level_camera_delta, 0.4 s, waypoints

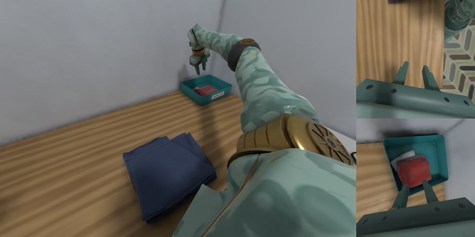R 142 270 740, 26 90 35, 76 -41 50, 37. L -428 229 -33, 20 97 16, 31 9 -95, 36. Base. Head -52 42. Camera 1262, 0 67 74, 100 0 0

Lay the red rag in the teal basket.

R485496452497498506506 L500500500 B500500500
